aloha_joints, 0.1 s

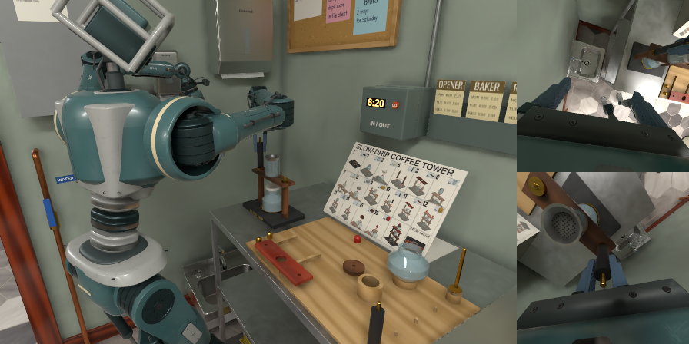R joints 93 7 -88 57 -89 93 -165, 568 -25 247, 1 1 -100, -58 82 0, 24. L joints 136 45 -130 97 -60 66 -164, 511 226 348, 24 -19 -95, -40 -91 8, 110. Torso joints 439. Base. Camera -385 -722 566, 76 56 -33, 59 -81 -2
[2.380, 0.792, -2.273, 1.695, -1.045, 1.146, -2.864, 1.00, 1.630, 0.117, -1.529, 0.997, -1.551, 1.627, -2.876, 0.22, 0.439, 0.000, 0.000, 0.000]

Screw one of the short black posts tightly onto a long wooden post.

[2.380, 0.793, -2.273, 1.696, -1.045, 1.146, -2.864, 1.00, 1.632, 0.112, -1.533, 0.991, -1.550, 1.634, -2.659, 0.12, 0.439, 0.000, 0.000, 0.000]
